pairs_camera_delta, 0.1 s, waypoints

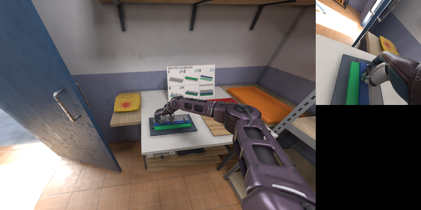R 11 110 667, 1 78 62, -92 -23 31, 7, tips 13 25 104, 13 53 105, 5 37 63, -8 33 56, -17 33 50. Base. Camera 553, 0 -78 -62

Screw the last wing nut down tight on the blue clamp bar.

position x=+0 y=+0 z=-1 rotation rx=+0.1 ry=+33.4 rz=+26.9 grip=-1 thumb thumb_x=+0 thumb_y=+0 thumb_z=+0 index index_x=+0 index_y=+0 index_z=+0 middle middle_x=+0 middle_y=+0 middle_z=+0 ring ring_x=+0 ring_y=+0 ring_z=+0 little little_x=+0 little_y=+0 little_z=+0 | base forward=+0 left=+0 turn_left=+0.0
